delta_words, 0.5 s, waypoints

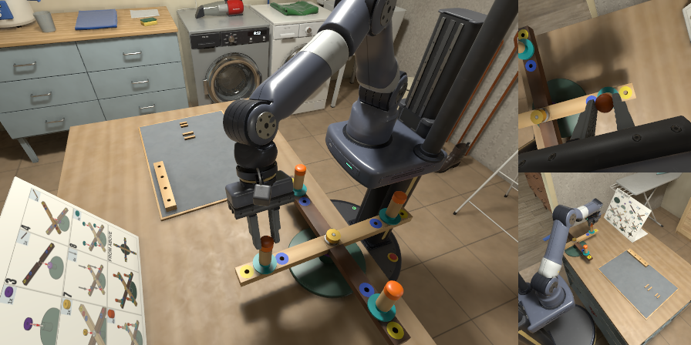R 22 459 319, 13 94 -32, -92 0 -39, 27. Base. Camera 636, 1 67 74, 100 -2 0

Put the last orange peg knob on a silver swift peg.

R left 1 down 2 open 15 B500500500
